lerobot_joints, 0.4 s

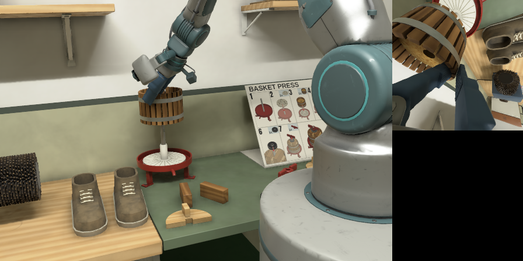R joints -13 30 105 -116 -19 84, 667 229 276, 47 42 -78, -76 64 -11, 10. Torso joints 333. Base. Camera -412 389 470, 93 -26 -26, -28 -96 -4
{"j1.pos": -13.5, "j2.pos": 30.3, "j3.pos": 105.0, "j4.pos": -116.0, "j5.pos": -19.4, "j6.pos": 84.3, "grip.pos": 11, "t1.pos": 333.0, "forward.pos": 0.0, "left.pos": 0.0, "turn_left.pos": 0.0}

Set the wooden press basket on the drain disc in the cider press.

{"j1.pos": -13.5, "j2.pos": 35.8, "j3.pos": 106.9, "j4.pos": -93.8, "j5.pos": -17.2, "j6.pos": 60.8, "grip.pos": 0, "t1.pos": 333.1, "forward.pos": 0.2, "left.pos": 0.1, "turn_left.pos": 0.0}
